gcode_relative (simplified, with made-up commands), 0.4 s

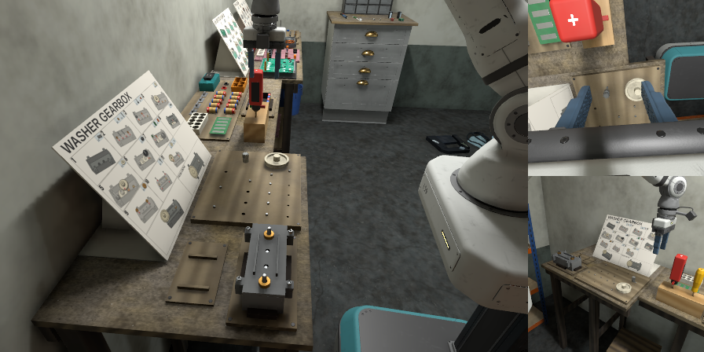R 583 -339 229, 0 0 -100, -100 -4 0, 61. Base. Camera 429 581 517, 13 -81 -57, -99 -17 1

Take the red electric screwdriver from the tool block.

G91 G1 X16.1 Y-53.9 Z8.4 A0.3 B-0.1 C10.7 S60.7
